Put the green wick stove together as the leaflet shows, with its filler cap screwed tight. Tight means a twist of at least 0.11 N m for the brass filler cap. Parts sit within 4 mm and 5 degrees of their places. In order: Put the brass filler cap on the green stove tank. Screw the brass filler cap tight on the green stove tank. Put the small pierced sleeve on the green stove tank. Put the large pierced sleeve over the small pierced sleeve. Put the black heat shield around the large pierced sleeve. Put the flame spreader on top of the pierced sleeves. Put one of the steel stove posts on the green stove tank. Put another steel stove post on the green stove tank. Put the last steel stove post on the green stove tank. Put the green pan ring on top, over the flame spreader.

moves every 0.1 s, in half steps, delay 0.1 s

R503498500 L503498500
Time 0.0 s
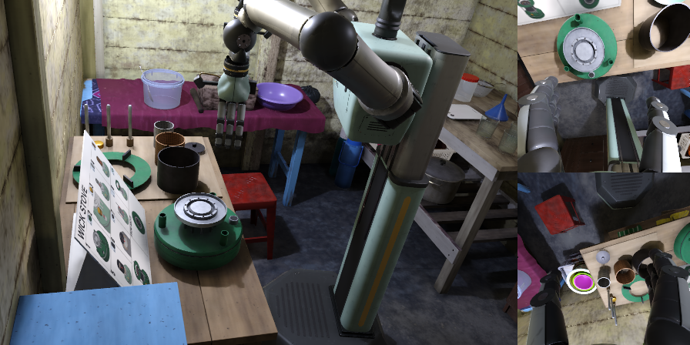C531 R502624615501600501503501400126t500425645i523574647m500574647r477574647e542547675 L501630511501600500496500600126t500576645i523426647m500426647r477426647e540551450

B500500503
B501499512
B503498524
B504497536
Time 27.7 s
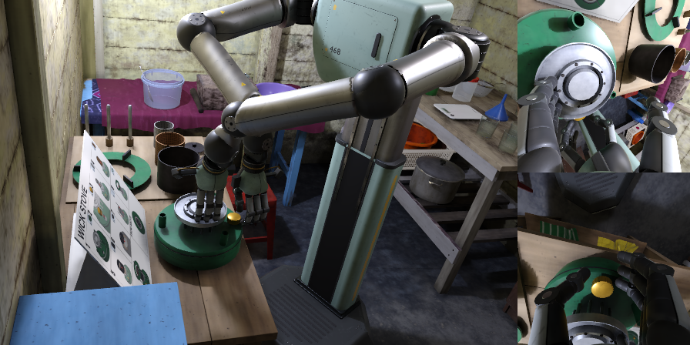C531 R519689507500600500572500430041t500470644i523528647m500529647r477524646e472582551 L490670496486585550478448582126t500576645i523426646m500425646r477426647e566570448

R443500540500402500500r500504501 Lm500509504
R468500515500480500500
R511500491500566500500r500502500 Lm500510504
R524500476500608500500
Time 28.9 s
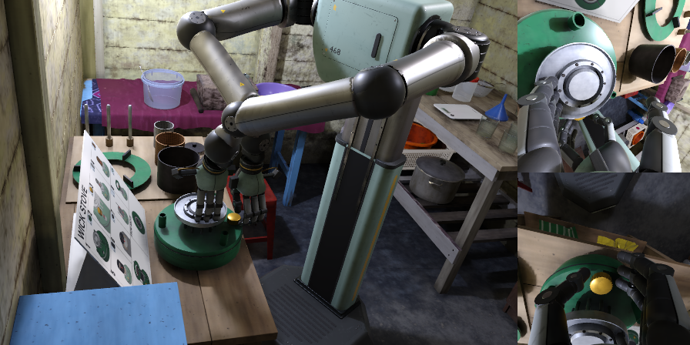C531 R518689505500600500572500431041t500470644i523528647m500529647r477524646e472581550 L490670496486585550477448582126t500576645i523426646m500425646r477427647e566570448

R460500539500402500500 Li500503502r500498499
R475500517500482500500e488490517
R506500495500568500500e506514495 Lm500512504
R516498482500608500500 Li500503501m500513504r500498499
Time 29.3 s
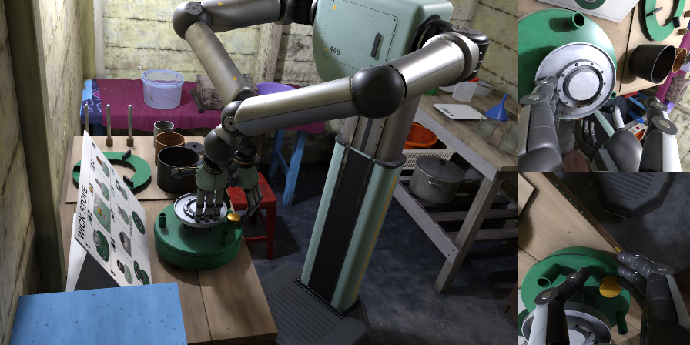C531 R514689509501600500583500444041t500470644i523528647m500529647r477531647e470579553 L490670496486586550477449583126t500576645i523426647m500425646r477426647e566570448

R511498479500616500500
R502500483500616500500r500496499 Lm500513504
R499500486500602500500r500494499e509526498
R503500485500522500500e511500481
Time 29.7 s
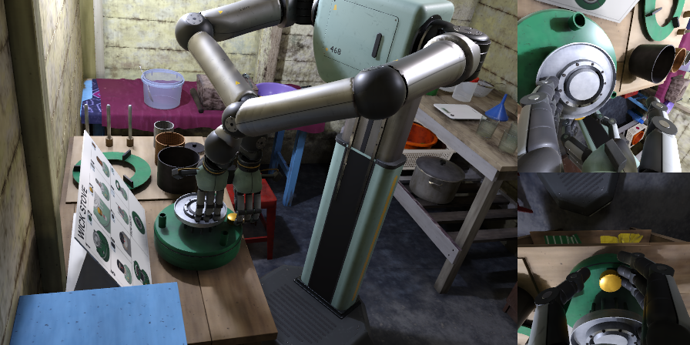C531 R516689504500600500516500401041t500470644i523528647m500529647r477534647e471585553 L490670496486586550477448582126t500576645i523427647m500426646r477427647e566570448

R509500483500436500500r500491498 Lr500497499
R490500487500398500500 Li500502500r500497499
R468502498501402502500r500499500
R472500504498440501500r500502501 Li500501500
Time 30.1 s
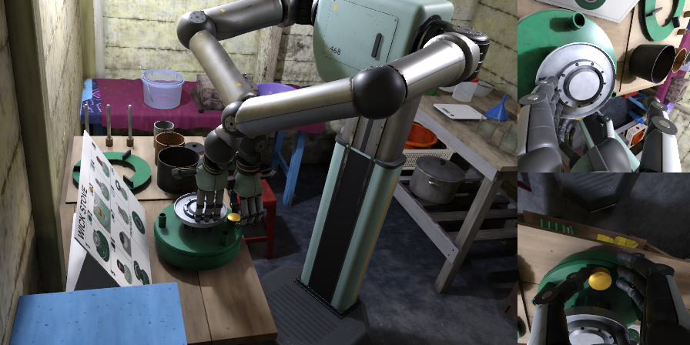C531 R513689501500600501568500426041t500470644i523528647m500529647r477526646e472581550 L490670496486586550477448582126t500576645i523427647m500426646r477427647e566570448

R490500503 Lr500496499
R498498501500496500500
Rr500501500 Lm500513505
Lm500514505r500497498
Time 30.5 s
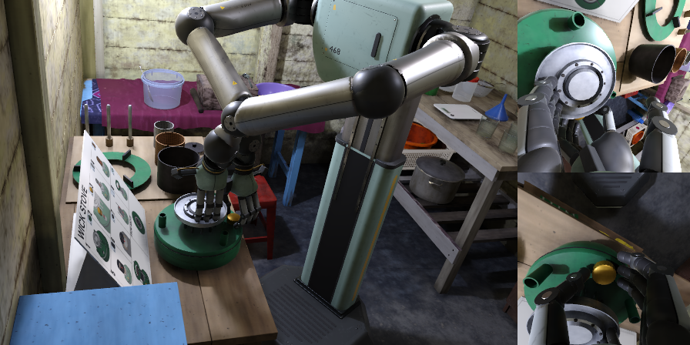C531 R512689501500600500575500434041t500470644i523528647m500529647r477528647e472580550 L490670496486586550477448583126t500576645i523426646m500425646r477426647e566570448

Rt500501501i500498500m500498500r500498500 Li500502501
Rt500504501i500494500m500494500r500494500 Lr500496498
Rt500508500i500491500m500491500r500491500
Rt500511500i500489500m500489500r500489500
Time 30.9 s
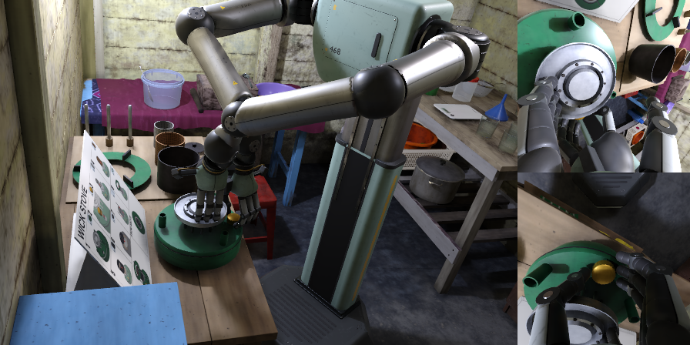C531 R512689501500600500575500433034t500473645i523524647m500524647r477524647e472580550 L490670496486586550477448583126t500575645i523426646m500425646r477426646e566570448

Rt500508500i500494500m500498500r500495500 Lm500515505
Rt500499500i500494500m500500499r500495500
R501500502t500512496i500496498m500492497r500496498 Lr500497499
Rt500522490i500491496m500484495r500490496
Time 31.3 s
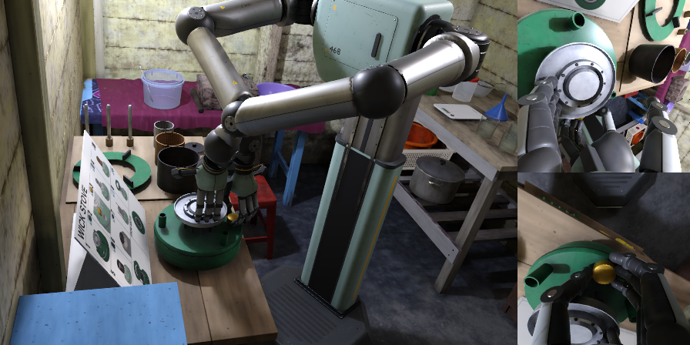C531 R512689501500600500575500433032t500475646i523516647m500524647r477517647e472580550 L490670496486586550477448583126t500575645i523426646m500425646r477426646e566570448

R501500502500504500500t500532485i500487494m500480494r500486494
R501498504500526500500
R499496506500552500500m500479493e498508507 Lm500516505r500498499
R502496506500564500500t500527487i500498499m500477492r500486494
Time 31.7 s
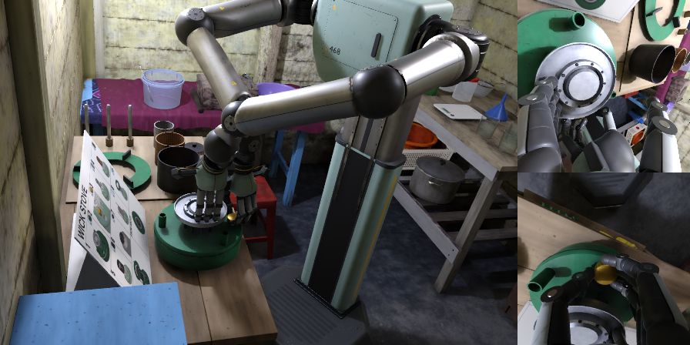C531 R512689502500600500560500420028t500479644i523504641m500525647r477517646e471581551 L490670496486586550477448583126t500575645i523426647m500425646r477426647e566570448

R504496505500564500500r500484494
R502496503500558500500m500475492 Li500501501
R502498503500552500500
R502496503500532500500
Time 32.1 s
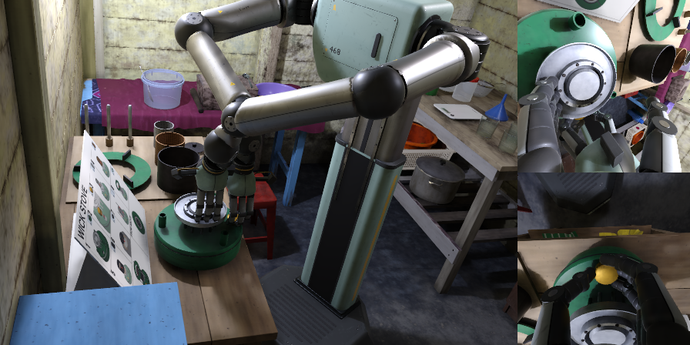C531 R512689502500600500521500402028t500480644i523504641m500526647r477518646e471585553 L490670496486586550477448583126t500575645i523426647m500426646r477426647e566570448

hold
Rt500525488m500475491r500481492
hold
Rt500519492m500481494r500485495 Lr500497499
Rt500507498m500493499r500495499
Rt500499500m500501500r500501500
Ri500501500
Ri500502500 Li500501500
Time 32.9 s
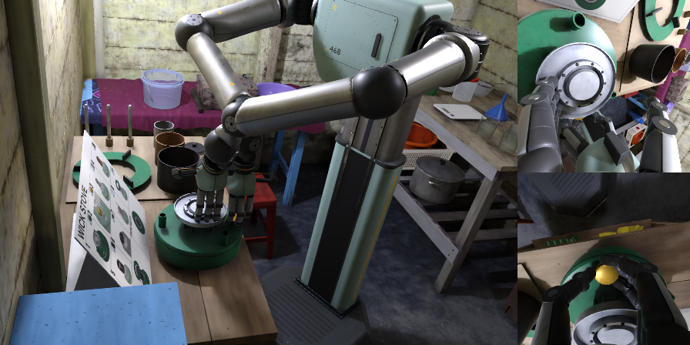C531 R512689502500600500517500402031t500479644i523504641m500528648r477521647e471585553 L490670496486586550477448583126t500575645i523426647m500426646r477426647e566570448

R500500503t500499499m500500499r500500499
Rt500497500i500504501m500502500r500502500 Lm500516505
Rt500492500i500512503m500505499r500507500
Rt500491501i500519505m500506499r500510500 Li500500499
Rt500493501i500519504m500504499r500508499
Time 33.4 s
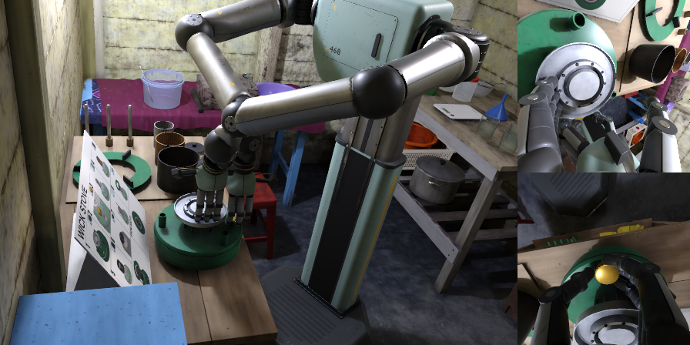C531 R512689502500600500517500401039t500475644i523511642m500531647r477525647e471585553 L490670496486586550477448583126t500575645i523426647m500426646r477426647e566570448

Ri500514503m500500499r500503500
Rm500497500
R501498502500494500500i500504501m500496500r500499500 Li500500501
R502498499500462500500e503486488 L503510513
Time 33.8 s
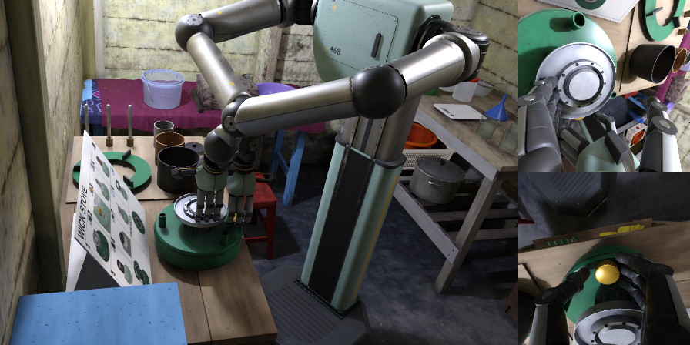C531 R512689502500600500517500402045t500470645i523527646m500532647r477530647e471585553 L490670496486586550477448583126t500575645i523426646m500426646r477426647e566570448

R502500496500428500500i500502500m500498500 L503512513
R499500498500412500500
R498500501498416501500e501478489
R500498503500450500500
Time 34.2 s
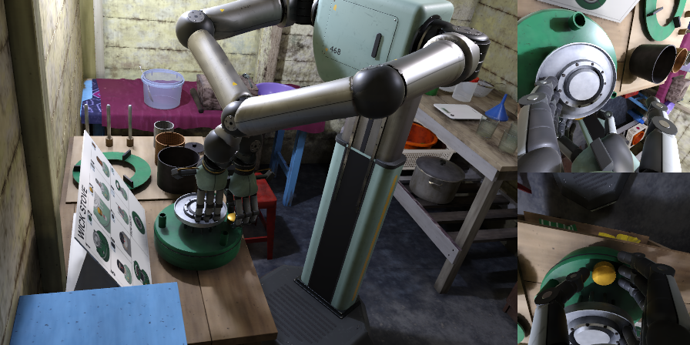C531 R512689501500600500564500423043t500470645i523529646m500530647r477530647e472580550 L490670496486586549477449583126t500575645i523426647m500426646r477426647e566570448

R500498503500482500500
hold
hold
Li500501500
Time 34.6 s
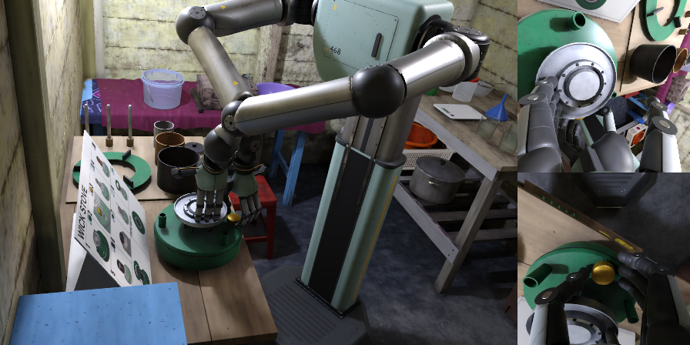C531 R512689501500600500575500434043t500470645i523529646m500530647r477530647e472579550 L490670496486586549477449583126t500575645i523426646m500426646r477426647e566570448

hold
R500500503
hold
R500500503
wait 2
Rt500503500i500497500m500496500r500497500
Rt500507500i500493500m500493500r500493500
Rt500510500i500490500m500490500r500490500
Rt500512500i500489500m500489500r500488500
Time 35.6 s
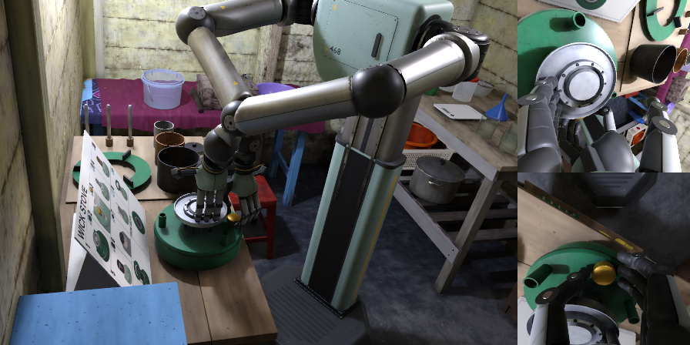C531 R512689502500600500575500434035t500473645i523526646m500526647r477526647e472580550 L490670496487586549477449583126t500575645i523426646m500426646r477426647e566570448

Rt500503499i500500499m500499500r500499500
Rt500513495i500497498m500494497r500497498
Rt500523489i500493497m500487495r500493496
Rt500528486i500489496m500484494r500489495 Li500501501m500517506
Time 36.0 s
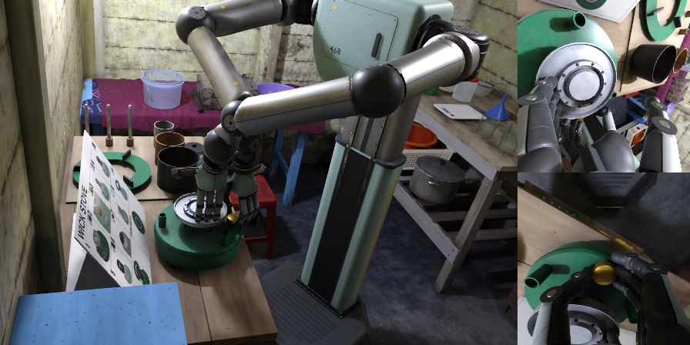C531 R512689502500600500575500434030t500477645i523520645m500524647r477520646e472580550 L490670496487586549477449583126t500575645i523426646m500426646r477426647e566570448

R500498500500516500500m500483494
R498498504500542500500t500527487i500492497m500479493r500488496
R498498504500560500500t500526488i500496499r500487496
R497498502500566500500t500524489m500478493r500484495e497512510 L503512513m500516505
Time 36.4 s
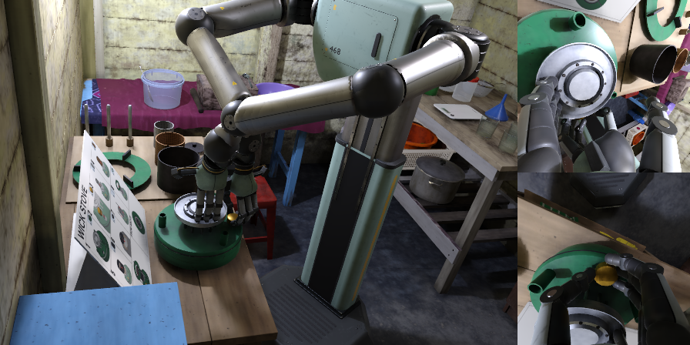C531 R512690502500600500561500421027t500481643i523509642m500525647r477521646e471582552 L490670496486586549477449583126t500575645i523426647m500426647r477426647e566570448

R497498500500564500500t500523490r500482494
R494498499498560501500r500479493
R489500499500546503500
Rt500520491r500476491 Lm500516504
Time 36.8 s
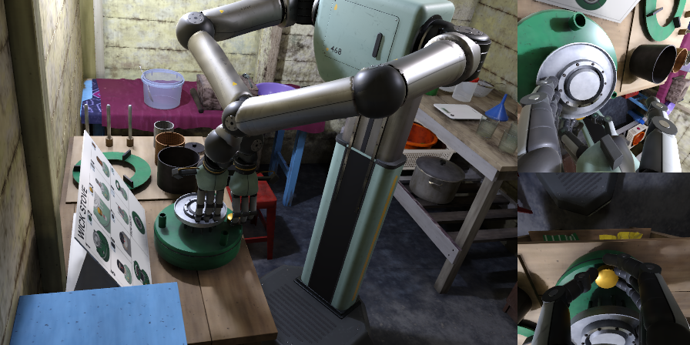C531 R514689502501600500523499403020t500484642i523508641m500522646r477525647e471585553 L490670496486586549477449583126t500575645i523426647m500427647r477426647e566570448

Rt500519491m500483494
R480500503t500521489m500485494r500481494 Li500500499m500515504
Lr500496498
R485500504t500511496m500492498r500490498 Li500499499
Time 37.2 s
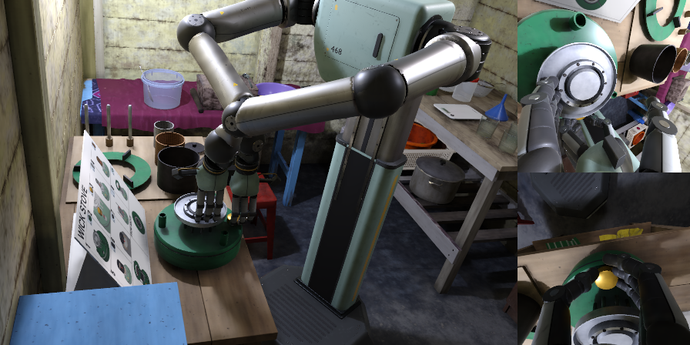C531 R515689502501600500519500402019t500484642i523508641m500521646r477525647e472585553 L490670496486586549477449583126t500576645i523427647m500427647r477427647e566570449

R496498501t500499500m500499500r500499500 Li500499500m500514504r500495498
R502498499i500501500m500501500r500499500 L503510513
R500500500500504500500t500499500r500500499 L503508513m500514504
Rt500499500i500502500 L503506513
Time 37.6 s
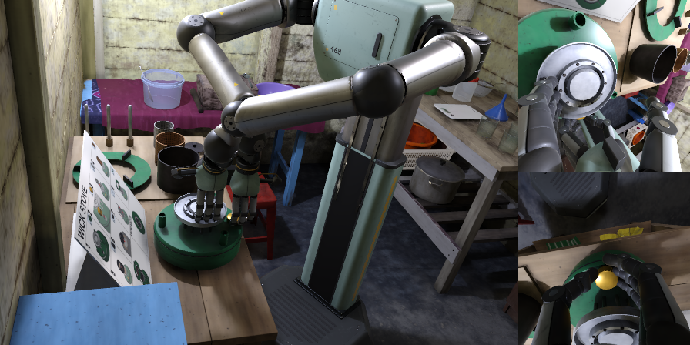C531 R515689502500600500517500401022t500482643i523508641m500522647r477526647e472585552 L490670496487586549477449583126t500576645i523426646m500426647r477426646e566570448

Ri500502500m500501500r500501500 L501504512
R501490502t500495500i500506501m500504499r500504500 L501494512
R501474502t500487501i500516503m500509499r500509500 L503478510i500501501
R507462512500498500500t500481502i500520504m500512500r500511500 L512462499507498502500i500501500r500498500
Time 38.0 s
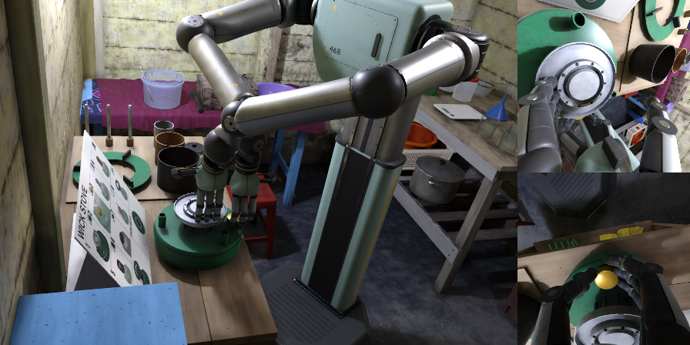C531 R515688502500600500516500401027t500480643i523512642m500524646r477529647e472584552 L490669496486585550477448582126t500576645i523425646m500426646r477423645e567569447

R520458532500494500500t500483502i500522504m500513501r500511500e488470507 L525454477504496502500r500502501
R522460557500488500500t500485502i500519503m500512501r500511500e483450511 L544456450503492500500m500494499r500504502
R505462580501484502500t500487501i500516501m500511500r500511500e470452539 L558464429503490500500m500488497r500504501
R484468596500480500500t500487500i500514500m500511500r500512500e462462571 L567472411503486500500m500487496
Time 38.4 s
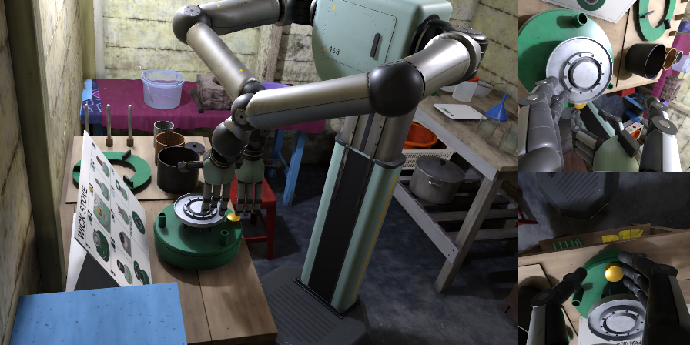C531 R517679511500600500522500403059t500462645i523536647m500539647r477541647e467576557 L497660489483584551474446580121t500576645i523426647m500436650r477424646e579563438

R464474610500476500500t500489500i500512500m500510500r500510500 L574478401500482500500
R448478612500472500500r500505500 L579484400500480500500
R441484613503468500500r500501500 L579486400500480500500
R439488609503466500500r500498500 L579490400502480499500e595488471
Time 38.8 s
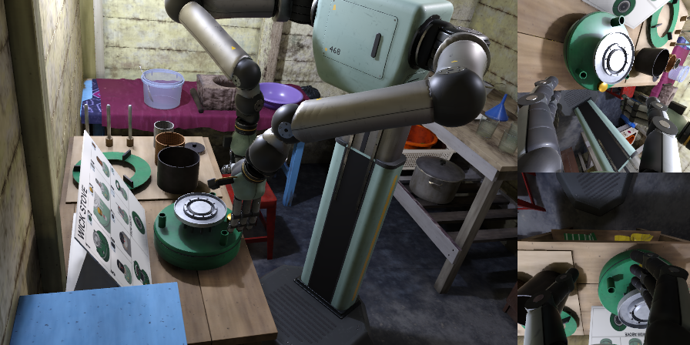C531 R508674534500600499541499409081t500451645i523549647m500549647r477551647e459570582 L513656468476584549463446575126t500575645i523426646m500426647r477426647e602560427

R433490609501466502500 L579492397502480499500e589488481
R431492606501464502500t500499500e512492664 L576496402500482500500e584490487
R428494605501462502500e529496663 L571498409500484500500
R426496607501462502500e544492656 L565498418500486500500
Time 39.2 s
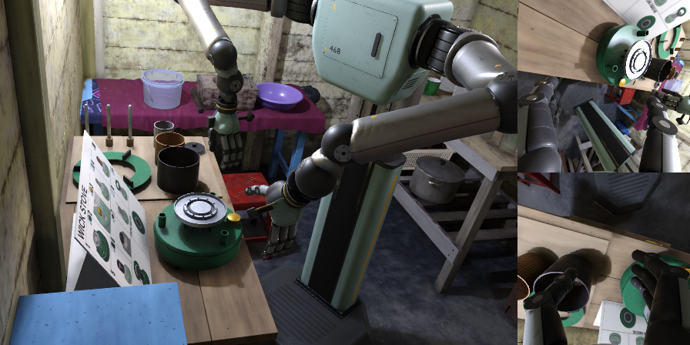C531 R494672557500600500563500423082t500450645i523549647m500550647r477550647e460567618 L530655446469584545453445569126t500576645i523426646m500426647r477426646e622558424

R423498606501462502500e557490643 L557498427499488498500
R426500604501464502500 L545498441499492498500
R425500602501464502500 L537500450500494500500
R424502601501466502500 L530502464500496500500
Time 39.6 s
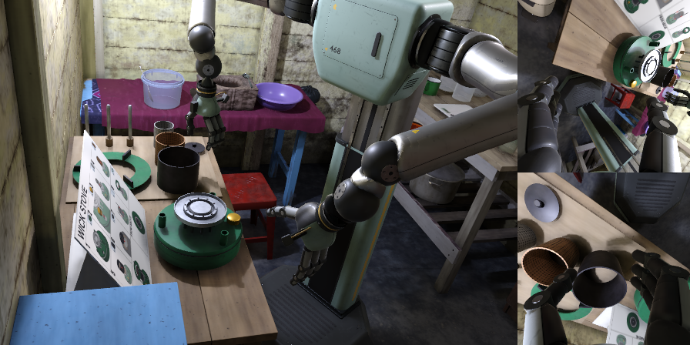C531 R477672579500600500582500443083t500449645i523549647m500550647r477550647e475566647 L541654431466584542447445565126t500576645i523426646m500426647r477426646e631557424

R423504599501468502500 L520500474
R426506594501470502500 L513498484500498500500
R433506586501474502500e539506533
R440506575501478502500e527510522
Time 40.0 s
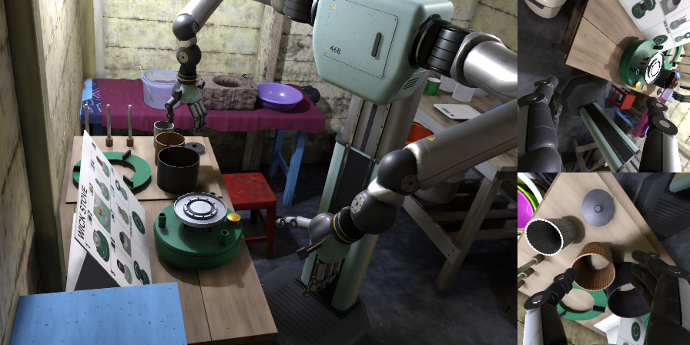C531 R460673600500600500593500463083t500449645i523549647m500550647r477550647e487567660 L545655426465584542446445564126t500576645i523426646m500426647r477426646e633557424

R448508564501484502500
R458510553500488500500
R465510543501490502500
R475510533501494502500
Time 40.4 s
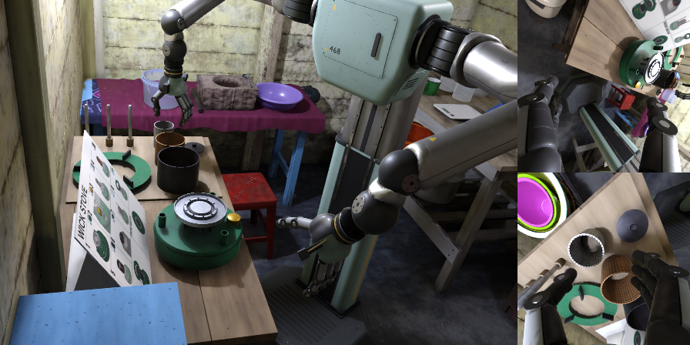C531 R449675613501600500597499474083t500449645i523549647m500550647r477550647e490567663 L545655426465584542446445564126t500576645i523426646m500426647r477426646e633557424

R485510522501496502500
R494508512
hold
hold
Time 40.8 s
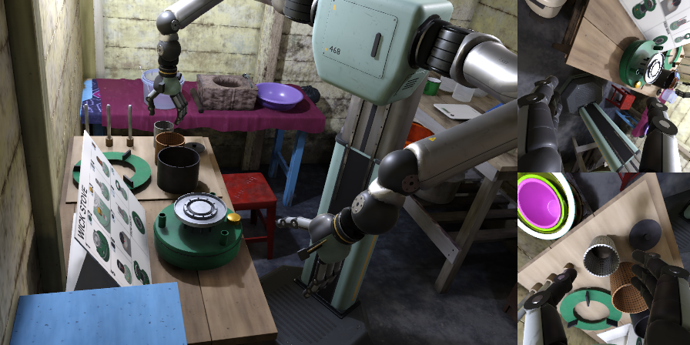C531 R446677617500600500597500477083t500449645i523549647m500550647r477550647e489567662 L545655426465584542446445564126t500576645i523426646m500426647r477426646e633557424

R502498499
hold
R500506500
R496522501
R496536501
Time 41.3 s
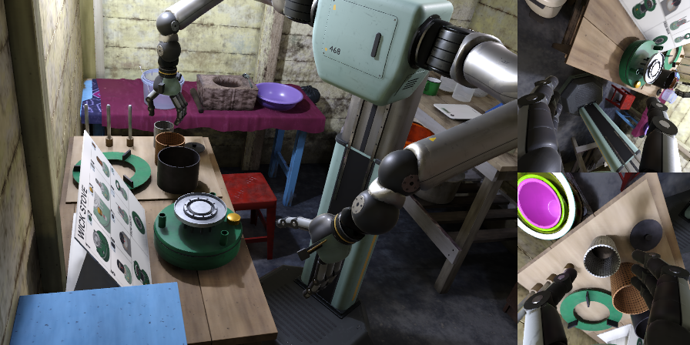C531 R445679617500600500597500477083t500449645i523549647m500550647r477550647e488567661 L545655426465584542446445564126t500576645i523426646m500426647r477426646e633557424

R498544501 L502500499
R500542500498498501500
R503532500
R503516500
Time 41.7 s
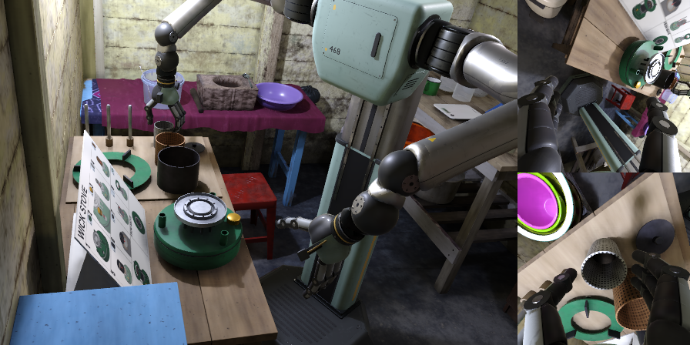C531 R444688617500600500598500478083t500449645i523549647m500550647r477550647e484568657 L545655426465584542446445564126t500576645i523426646m500426647r477426646e633557424

R504506502
hold
hold
hold
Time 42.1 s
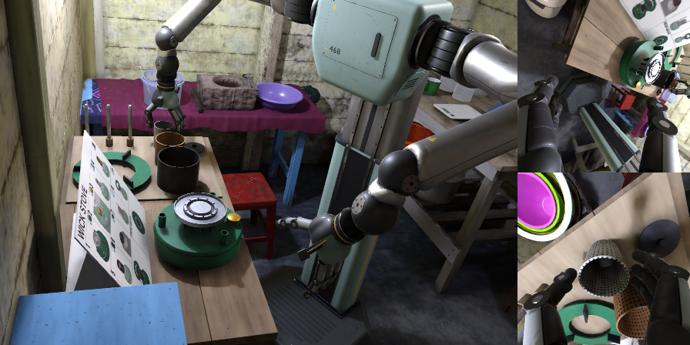C531 R444690617500600500598500478083t500449645i523549647m500550647r477550647e483568657 L545655426465584542446445564126t500576645i523426646m500426647r477426646e633557424

hold
hold
R503496498
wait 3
Rt500503500i500497500m500498500r500497500
Rt500506500i500493500m500494500r500494500
Rt500510500i500490500m500491500r500491500
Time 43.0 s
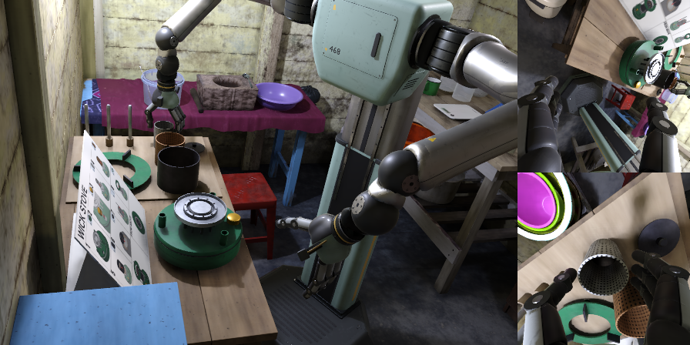C531 R445689617500600500598500478079t500451645i523547647m500548647r477548647e484568657 L545655426465584542446445564126t500576645i523426646m500426647r477426646e633557424

Rt500510500i500489500m500489500r500489500
Ri500495500m500490500r500490500
Rt500506500i500495500m500495500r500495500
Rt500501500i500499500m500499500r500500499
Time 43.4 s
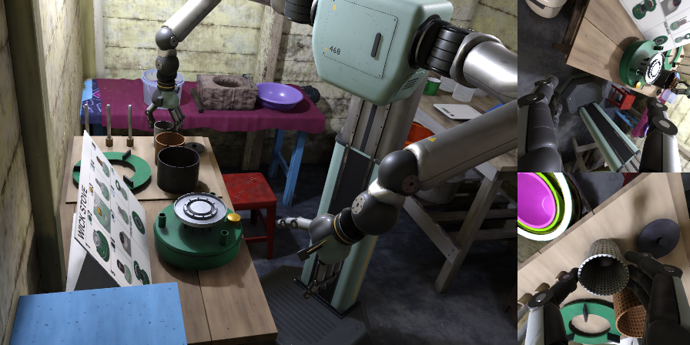C531 R445689617500600500598500478065t500458645i523538647m500541647r477537647e484568657 L545655426465584542446445564126t500576645i523426646m500426647r477426646e633557424

Rt500507499i500496499m500496499r500498499
Rt500514498i500493499m500492499r500495499
Rt500516497i500493499m500490499r500493499
R503490500t500517497i500491499m500486498r500492499
R504474499t500517497i500490499m500485498
R515460503
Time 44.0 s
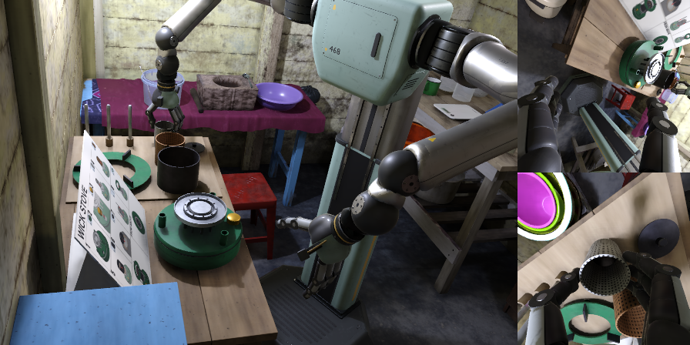C531 R445688617500600500598500478063t500460645i523535646m500541647r477534646e485567658 L545655426465584542446445564126t500576645i523426646m500426647r477426646e633557424

R536450510500502500500
R555442508
R567432498
R574426480
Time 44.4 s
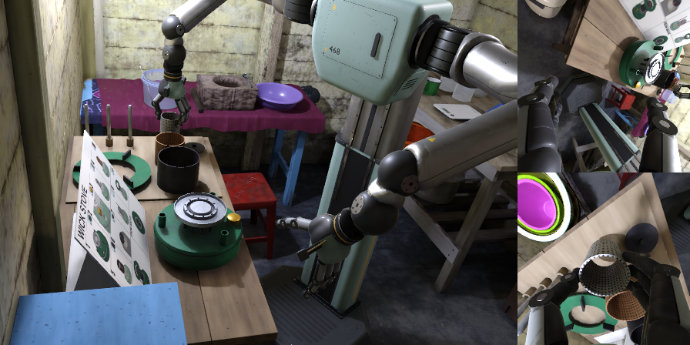C531 R453677618499600499597500477063t500460645i523535646m500541647r477534646e496566667 L545655426465584542446445564126t500576645i523426646m500426647r477426646e633557424

R579422458
R576426435e496478498 Le497502500
R570436417500502497500e461472477 Le497500500
R562448400e434486455
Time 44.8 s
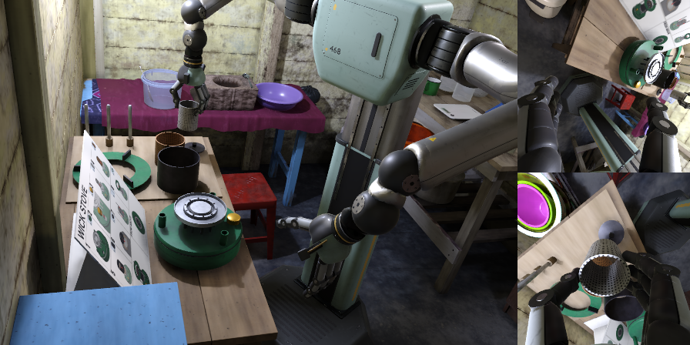C531 R469661608499600500597501477063t500460645i523535646m500541647r477534646e497562668 L545655426465584542446445564126t500576645i523426646m500426647r477426646e633557424

R553458390e412506437
R544466384499502498500e400516416
R536476385
R532480383e399504378
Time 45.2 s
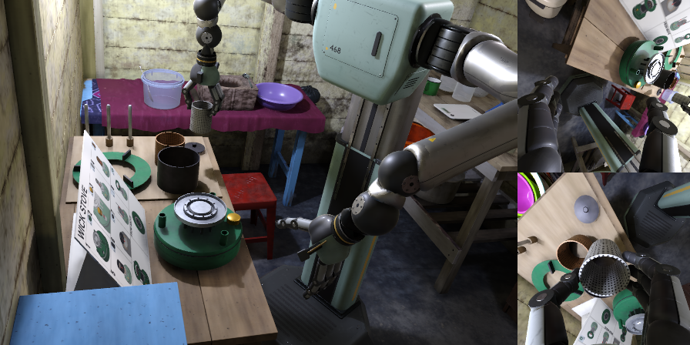C531 R479652584500600500597500475063t500460645i523535646m500541647r477534646e478564651 L545655426465584542446445564126t500576645i523426646m500426647r477426646e633557424

R532482378e407482359 Le499498498
R525486376500502500500e420458347
R521490374e438440340
R519494373499502498500e461430340
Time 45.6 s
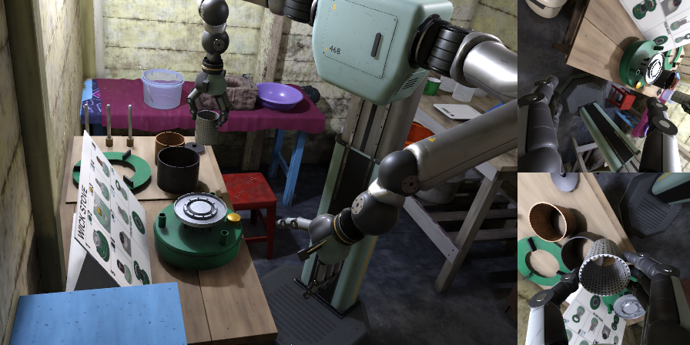C531 R485649557500600500597501475063t500460645i523535646m500541647r477534646e461557618 L545655426465584542446445564126t500576645i523426646m500426647r477426646e633557424

R516498375499502498500e479448351
R513502378e494476360 L502498503
R510504377e503492371
R508506381
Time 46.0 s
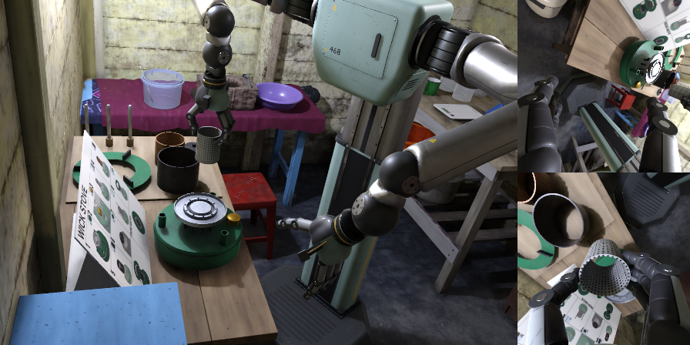C531 R488650530500600501596500473063t500460645i523535646m500541647r477534646e459549586 L545655426465584542446445564126t500576645i523426646m500426647r477426646e633557424

R507510393
R506512404498502501500
R502512419
R501512433497500500500
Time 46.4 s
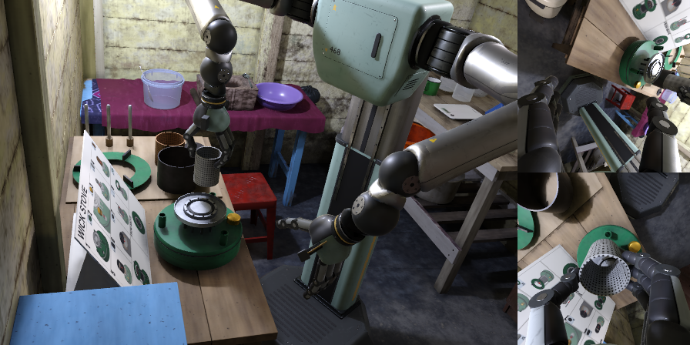C531 R489652507500600501596501472063t500460645i523535646m500541647r477534646e463551566 L545655426465584542446445564126t500576645i523426646m500426647r477426646e633557424

R501512446
R500512462
R500512477
R500510487
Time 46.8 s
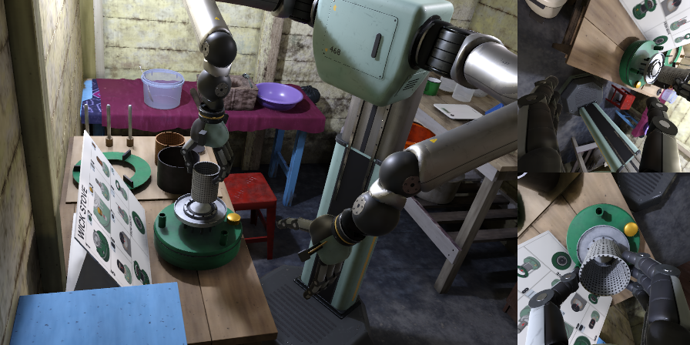C531 R490655495500600500596500473063t500460645i523535646m500541647r477534646e466554558 L545655426465584542446445564126t500576645i523426646m500426647r477426646e633557424

R500504497
hold
hold
hold
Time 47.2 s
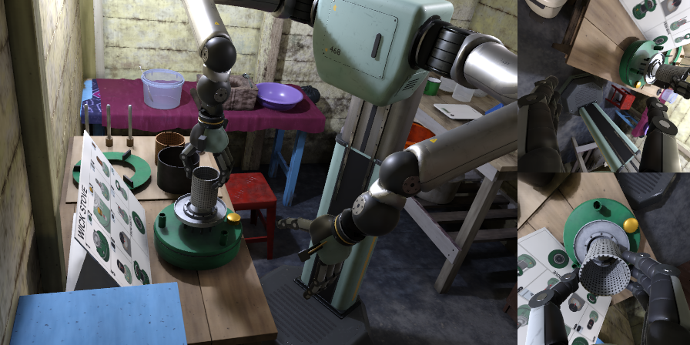C531 R489657494500600500596500473063t500460645i523535646m500541647r477534646e466554557 L545655426465584542446445564126t500576645i523426646m500426647r477426646e633557424

R500498503
hold
R498498504
R498498507
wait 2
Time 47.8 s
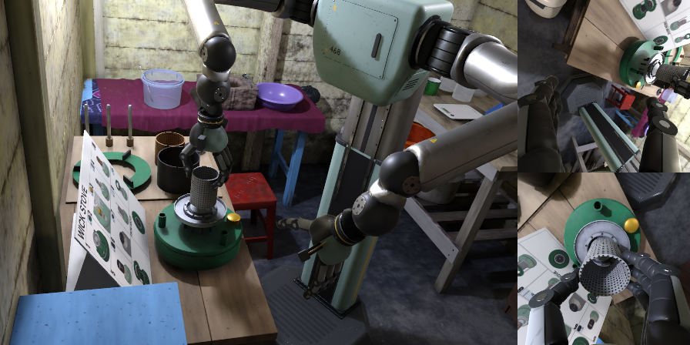C531 R489657494500600500596500473063t500460645i523535646m500541647r477534646e466554558 L545655426465584542446445564126t500576645i523426646m500426647r477426646e633557424

hold
R497512502
R494524502
R494526502e506512488
